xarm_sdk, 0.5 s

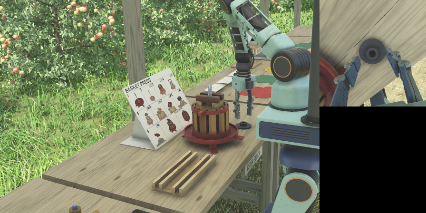R 326 -363 870, 0 0 -100, -50 -87 0, 63. Base. Camera -276 1368 1509, 50 -81 -31, -86 -51 -6
arm.set_servo_cartesian([326.3, -363.4, 869.9, -180.0, -0.1, -29.9])
arm.set_gripper_position(387)
base.move(0.0, 0.0, 0.0)

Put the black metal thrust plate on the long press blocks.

arm.set_servo_cartesian([325.2, -361.0, 841.7, -179.9, -0.2, -29.9])
base.move(-0.1, -0.1, 0.0)
